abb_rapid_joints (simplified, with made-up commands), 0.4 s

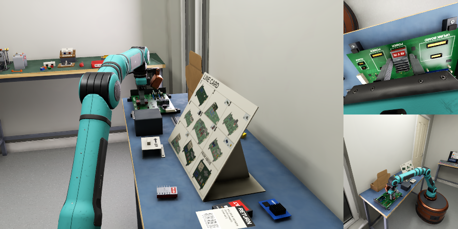R joints -85 33 61 0 86 71, 136 910 901, 0 1 -100, -25 97 1, 46. Base. Camera 399 -696 1422, -7 94 -35, 100 6 -2
MoveAbsJ [-85.3,32.5,60.8,-0.1,86.0,71.1], v10, fine, tool0;
g_MoveTo 46.0;
Set_base [0.0,0.0,0.0];

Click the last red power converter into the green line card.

MoveAbsJ [-85.3,32.6,58.9,-0.1,88.0,71.1], v20, fine, tool0;
g_MoveTo 51.0;
Set_base [0.0,0.2,0.0];
